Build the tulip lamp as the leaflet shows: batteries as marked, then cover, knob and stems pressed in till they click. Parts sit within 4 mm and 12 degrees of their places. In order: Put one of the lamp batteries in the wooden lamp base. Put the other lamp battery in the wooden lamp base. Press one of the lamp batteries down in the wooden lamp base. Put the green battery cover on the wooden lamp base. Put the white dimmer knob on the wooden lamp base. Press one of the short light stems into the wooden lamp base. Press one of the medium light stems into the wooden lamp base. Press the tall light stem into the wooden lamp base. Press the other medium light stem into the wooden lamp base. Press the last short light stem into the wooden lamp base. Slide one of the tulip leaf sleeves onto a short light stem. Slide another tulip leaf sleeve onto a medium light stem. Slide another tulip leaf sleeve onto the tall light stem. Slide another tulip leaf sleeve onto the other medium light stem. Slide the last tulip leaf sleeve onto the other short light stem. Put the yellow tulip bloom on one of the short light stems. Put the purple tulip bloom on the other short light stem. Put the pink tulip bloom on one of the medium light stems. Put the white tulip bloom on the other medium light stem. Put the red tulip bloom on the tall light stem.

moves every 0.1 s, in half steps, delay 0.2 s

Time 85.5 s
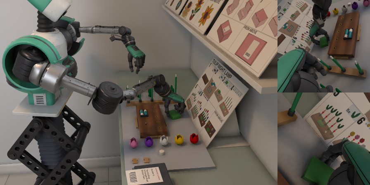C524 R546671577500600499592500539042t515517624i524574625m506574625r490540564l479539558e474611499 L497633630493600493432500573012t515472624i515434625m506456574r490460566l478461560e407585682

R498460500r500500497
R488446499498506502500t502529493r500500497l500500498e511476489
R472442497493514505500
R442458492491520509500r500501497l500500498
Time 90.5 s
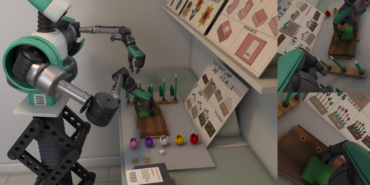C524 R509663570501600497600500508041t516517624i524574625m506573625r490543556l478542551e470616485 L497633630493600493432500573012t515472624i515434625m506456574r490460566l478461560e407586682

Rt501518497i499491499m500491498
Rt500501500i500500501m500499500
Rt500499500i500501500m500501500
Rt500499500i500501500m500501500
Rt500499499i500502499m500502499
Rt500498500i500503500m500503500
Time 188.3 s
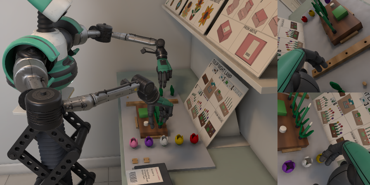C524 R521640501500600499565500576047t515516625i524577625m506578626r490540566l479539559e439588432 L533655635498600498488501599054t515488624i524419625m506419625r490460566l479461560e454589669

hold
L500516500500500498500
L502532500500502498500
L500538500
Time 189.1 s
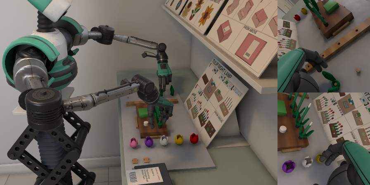C524 R521640501500600499565500576047t515516625i524577625m506578626r490540566l479539559e439588432 L533663638499600500493500600054t515488624i524419625m506419625r490460566l479461560e456592667

hold
hold
Lt500495500i500505500m500505500
hold
Lt500495500i500505500m500505500
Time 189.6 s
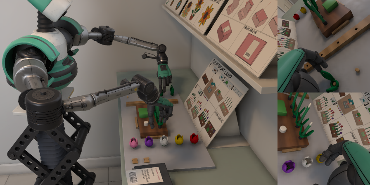C524 R521640501500600499565500576047t515516625i524577625m506578626r490540566l479539559e439588432 L533664638499600500493500600052t515487624i524420625m506420625r490460566l479461560e457592667

Lt500496500i500505500m500505500
Lt500496500i500505500m500505500
Lt500496500i500505500m500505500
Lt500501500i500505500m500505500
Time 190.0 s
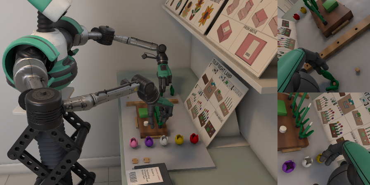C524 R521640501500600499565500576047t515516625i524577625m506578626r490540566l479539559e439588432 L533664638499600500493500600041t515482624i524426625m506426625r490460566l479461560e457592667

Lt500498500i499501500m500501500
Lt501492499i499502499m500502499r500499498l500500498
Lt501490499r500500497
L500488500t501491499i500504500m500504499r500500497l501500497
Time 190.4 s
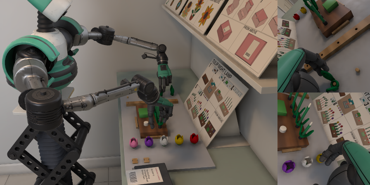C524 R521640501500600499565500576047t515516625i524577625m506578626r490540566l479539559e439588432 L533664638499600500493500600038t515482625i524428625m506429626r490460566l479461559e457592667

L500468500i500505500r500500497
L500442500500492500500r500500497l501500497
L498422498500480500500r500500497
L498412484500466500500
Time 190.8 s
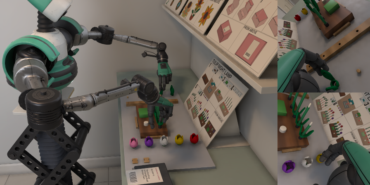C524 R521640501500600499565500576047t515516625i524577625m506578626r490540566l479539559e439588432 L534660638499600500493500600037t515481624i524428626m506429626r490460562l479461556e456591667

L492414459500458500500i499504499r499499498l500499498e453462532
L486426432500454500500
L483444410500456500500
L480458398498456502500r500499499l500499499
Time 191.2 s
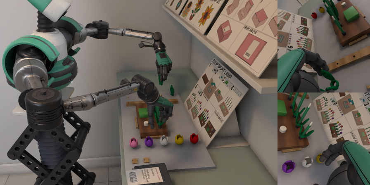C524 R521639501500600499565500576047t515516625i524577625m506578626r490540566l479539559e439588432 L533643633499600500469500595037t515481625i524428626m506429626r490460559l479460554e449585673

L480464394498458500500
L480464396498458500500
L480464394498458500500
L480462394498458502500e529484487
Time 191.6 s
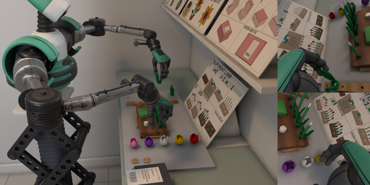C524 R521640501500600499565500576047t515516625i524577625m506578626r490540566l479539559e439588432 L529635613499600500443499582037t515481625i524428626m506429626r490459558l479459552e445581676

L480462394500458500500e542480478
L482464398500458500500
L481466402500460500500
L484474418500466500500
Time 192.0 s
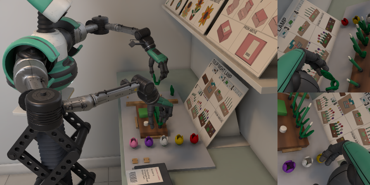C524 R521640501500600499565501576047t515516625i524577625m506578626r490540566l479539559e439588432 L525628592499600500422499562037t515481625i524428626m506429626r490459558l479459552e450579673

L488478441500476500500
L493486465498484500500
hold
hold
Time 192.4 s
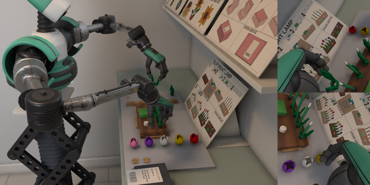C524 R521640501500600499565500576047t515516625i524577625m506578626r490540566l479539559e439588432 L522622577499600500410499544037t515481625i524428626m506429626r490459558l479459552e461576665

hold
hold
L500508502498500496500t499492499r500499499
L498518504497500494500
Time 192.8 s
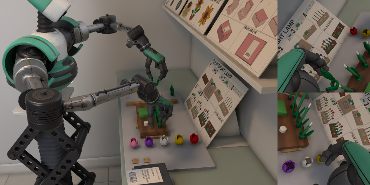C524 R521639501500600499565500576047t515516625i524577625m506578626r490540566l479539559e439588432 L522622577499600500409500543037t515481625i524428626m506429626r490459558l479459552e462576664

L498530504
L498534502498500498500
L500540502
L500546500t502492499
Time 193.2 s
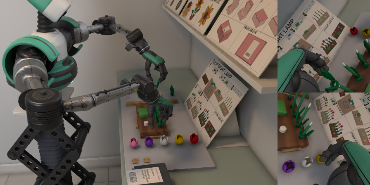C524 R521639501500600499565500576047t515516625i524577625m506578626r490540566l479539559e439588432 L522626577502600498410503543037t514481624i524428626m506429626r490458557l479459552e461578666

L500558500e502516496
L498570500e502518496
L498578502e503526494
L498578500e502528496
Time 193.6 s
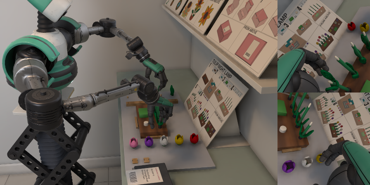C524 R521639501500600499565500576047t515516625i524577625m506578626r490540566l479539559e439588432 L522637577502600498410503542037t514481625i524428626m506429626r490458557l479459552e461581665

L500566500
L500548500500500498500
L498526500
hold
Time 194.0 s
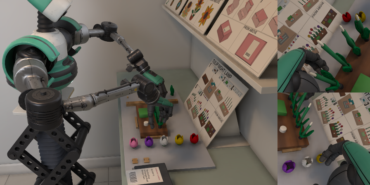C524 R521640501500600499565500576047t515516625i524577625m506578626r490540566l479539559e439588432 L522651577502600498410503542037t514481625i524428626m506429626r490458557l479459552e461586664

L500500500
hold
hold
Lt500496500i500502500m500502500
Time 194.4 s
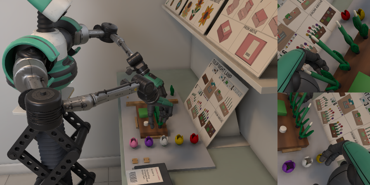C524 R521639501500600499565500576047t515516625i524577625m506578626r490540566l479539559e439588432 L522653577503600498410504542037t515481625i524428626m506429626r490458557l479459552e461588664

Lt500499500i500500501m500500501
Lt500501500i500499500m500499500
Lt500502500i500498500m500498500
Lt500502500i500498499m500498499
Lt500503500i500497500m500497500
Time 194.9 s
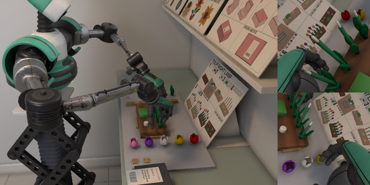C524 R521640501500600499565500576047t515516625i524577625m506578626r490540566l479539559e439588432 L522653577503600498410504542040t514482625i524427626m506428626r490458557l479459552e461587664

Lt500507500i500492500m500491500r500500502l500501502
Lt501504500m500492500r500500504l500501503
Lr500501503
Lr500501502
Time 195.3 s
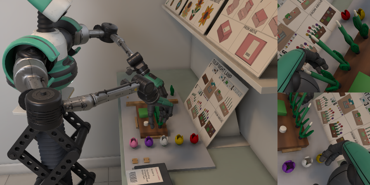C524 R521640501500600499565500576047t515516625i524577625m506578626r490540566l479539559e439588432 L522653577503600498410504542051t514487625i524421626m506421626r490458559l478460553e461588664

L500486500r500500502l500500502
L500464500r500500502
L500436500r500500502
L500414500r500500502l500500502
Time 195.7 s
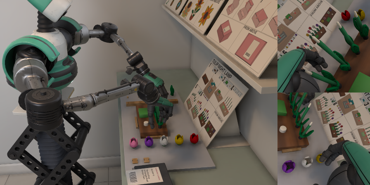C524 R521640501500600499565500576047t515516625i524577625m506578626r490540566l479539559e439588432 L522651577503600498410504542054t515488625i524418626m506418626r490458562l478460556e461587664

L507422515502508500500
L520452544502522498500r500500502
L533492575504536498500r500501501e454482536
L541518596504544496500r500501501l501501501
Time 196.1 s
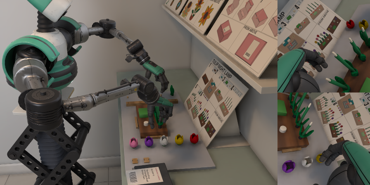C524 R521639501500600499565500576047t515516625i524577625m506578626r490540566l479539559e439588432 L523637579503600499411504546055t515488625i524418626m506418626r490458564l478460558e460582666

L544532603504548496500r500501501
L544538605505550494500
L546538605507550495500
L544540605507550495500
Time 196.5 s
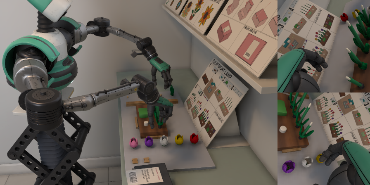C524 R521639501500600499565500576047t515516625i524577625m506578626r490540566l479539559e439588432 L531641597505600500429504570055t515488625i524418626m506418626r490460566l479461559e452581672

L544540603507552495500
L544540603507552495500
L543538601507550495500
L541536598506548497500e554520459
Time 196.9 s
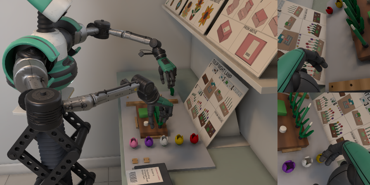C524 R521639501500600499565500576047t515516625i524577625m506578626r490540566l479539559e439588432 L540649618509600501458503590055t515488625i524418626m506418626r490460566l479461559e451584672

L534530584504540496500
L528520561504530496500
L515514536504518498500
L507504515
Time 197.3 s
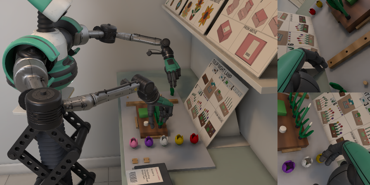C524 R521639501500600499565500576047t515516625i524577625m506578626r490540566l479539559e439588432 L548655636512599500487502599055t515488625i524418626m506418626r490460566l479461559e460589665

hold
L500498502
hold
L500502502
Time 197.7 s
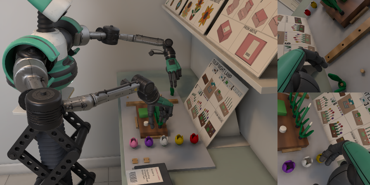C524 R521640501500600499565500576047t515516625i524577625m506578626r490540566l479539559e439588432 L549657639512599501492500600055t515488625i524418626m506418626r490460566l479461559e464590661

L500516500
L502530498500500498500
L502536498
L500532500
L500520500
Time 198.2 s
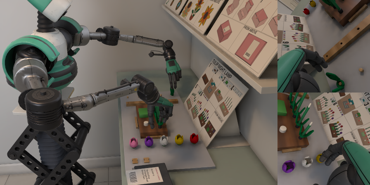C524 R521640501500600499565500576047t515516625i524577625m506578626r490540566l479539559e439588432 L549660639512599501492500600055t515488625i524418626m506418626r490460566l479461559e465592660

hold
hold
L498498500
hold
